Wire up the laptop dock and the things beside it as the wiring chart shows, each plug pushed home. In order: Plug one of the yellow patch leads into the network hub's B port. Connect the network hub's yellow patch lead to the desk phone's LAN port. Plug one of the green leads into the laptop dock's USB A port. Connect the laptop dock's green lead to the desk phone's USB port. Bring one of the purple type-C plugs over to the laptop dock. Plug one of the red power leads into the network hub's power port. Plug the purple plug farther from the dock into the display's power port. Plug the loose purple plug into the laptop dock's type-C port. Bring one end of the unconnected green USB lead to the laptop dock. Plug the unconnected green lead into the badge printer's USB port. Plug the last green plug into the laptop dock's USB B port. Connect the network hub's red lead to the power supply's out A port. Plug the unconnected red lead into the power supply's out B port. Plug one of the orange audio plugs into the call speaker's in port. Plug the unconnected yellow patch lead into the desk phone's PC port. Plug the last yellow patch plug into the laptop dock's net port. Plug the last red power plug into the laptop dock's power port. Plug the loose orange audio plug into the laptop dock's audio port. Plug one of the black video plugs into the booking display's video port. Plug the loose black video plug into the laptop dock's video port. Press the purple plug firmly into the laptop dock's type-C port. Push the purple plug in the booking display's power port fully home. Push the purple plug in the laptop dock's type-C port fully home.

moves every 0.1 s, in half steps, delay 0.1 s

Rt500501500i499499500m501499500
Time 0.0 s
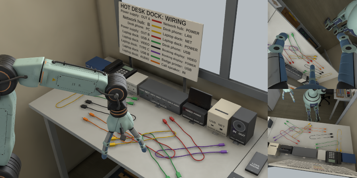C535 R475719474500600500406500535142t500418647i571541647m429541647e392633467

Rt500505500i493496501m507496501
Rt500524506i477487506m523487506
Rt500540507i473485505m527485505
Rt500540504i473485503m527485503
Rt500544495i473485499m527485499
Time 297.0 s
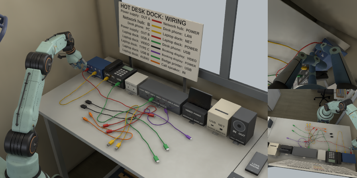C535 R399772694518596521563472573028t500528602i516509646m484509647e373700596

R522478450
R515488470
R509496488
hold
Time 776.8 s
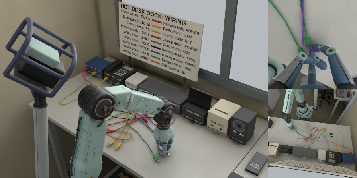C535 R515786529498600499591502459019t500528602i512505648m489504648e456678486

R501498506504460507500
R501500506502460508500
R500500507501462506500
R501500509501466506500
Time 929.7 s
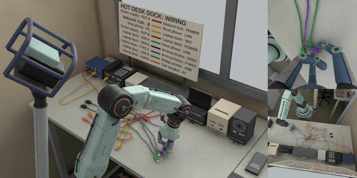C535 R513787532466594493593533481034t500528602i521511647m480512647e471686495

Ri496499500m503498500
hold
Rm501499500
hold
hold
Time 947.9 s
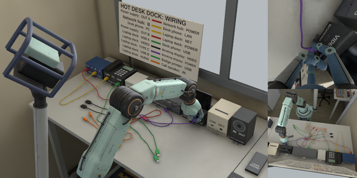C535 R556782574521596520566471569018t500528602i511500647m488502647e480697508

R502502503500496500500
R502502503500496500500
R502500503500496500500
R502500503500496500500
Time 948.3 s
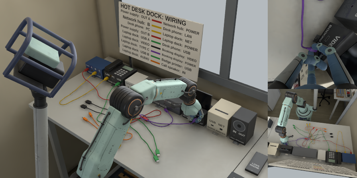C535 R556782574521596521564471571018t500528602i511500647m488501647e480697508

R502502503500496500500
R502502503502496499500
hold
hold
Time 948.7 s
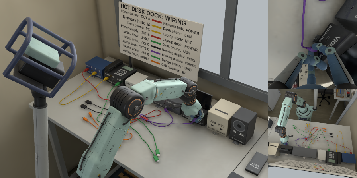C535 R556782574520595522562470572018t500528602i511500647m488501647e480697507

hold
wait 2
Ri492507500m509505499
Ri488511499m513508498
Ri484513498m518511497
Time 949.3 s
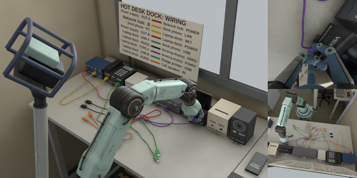C535 R556782574520595522562470573019t500528602i512501647m488501647e480697507

Ri479510494m522509494
Ri476503489m525504489
R503500501500500500500i475499488m525502488
R504500502
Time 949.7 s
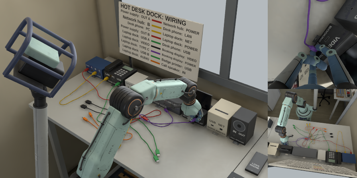C535 R556782574520595522562470573023t500528602i512513651m490508650e480697507

hold
hold
R504502502500498500500
R503502501500496500500
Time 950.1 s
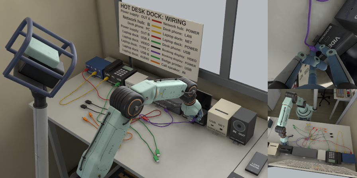C535 R556782574520595522562470573023t500528602i512513651m490507649e480697507

hold
R503500501500496500500
R504500500500496500500
R504500500500496500500
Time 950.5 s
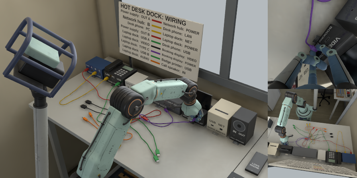C535 R556782574519596523559470575023t500528602i513514651m491507649e480697507

R502500499500496500500
R503502498500496500500
R503502498500496500500
R503500501500496500500
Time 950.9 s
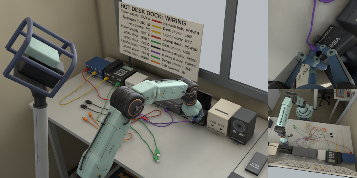C535 R556782574518596523557470577023t500528602i513514651m491507649e481697507

R503500501
hold
hold
hold
hold
